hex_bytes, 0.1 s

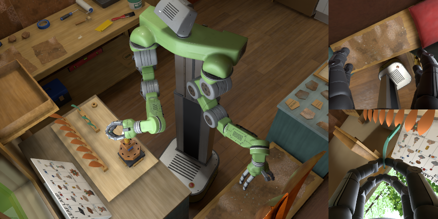R -340 1172 760, -93 35 10, 14 61 -78, 0, tips 19 -5 146, 18 9 146, -18 4 146, -18 -6 145. L 369 1351 564, 11 98 -17, -96 5 -29, 126, tips 18 74 147, 18 -74 147, -18 -74 147, -18 74 147. Base. Camera 1540, -5 80 60, 100 6 0

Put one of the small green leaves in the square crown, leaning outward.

8218746EC78076C7BDFF9800800800800800800800800800800800800800800800800800800000800800800800800800800800800800800800800800800
